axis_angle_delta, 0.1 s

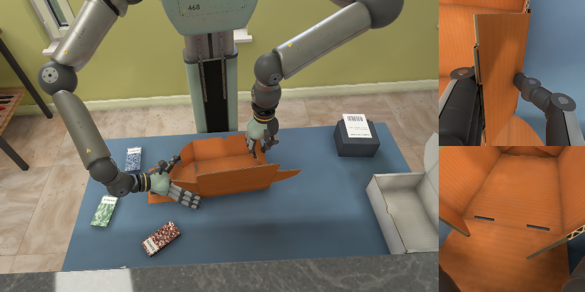R 450 -148 23, -19 90 -39, 97 23 5, 126, tips 0 -102 125, 23 105 127, 0 102 128, -23 102 129. L 445 86 114, -1 -1 -100, 1 100 -1, 0, tips 0 10 143, 23 -6 146, 0 -6 145, -23 -5 146. Base. Camera 1023 -93 858, -64 5 -77, 15 99 -6

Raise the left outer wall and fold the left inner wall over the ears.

right position: -1.1 0.3 0.0; rotation: 0.08 -0.04 -1.00 1.4; thumb: 0.0 -0.1 0.0; index: 0.0 -0.3 0.2; middle: 0.0 0.0 0.0; ring: 0.0 0.1 0.0
left position: 0.0 0.1 -0.6; rotation: -0.80 0.43 0.43 0.3; thumb: 0.0 -1.7 -0.8; index: 0.0 1.1 -0.5; middle: 0.0 1.2 -0.6; ring: 0.0 1.3 -0.6
base: 0.0 0.0 0.0
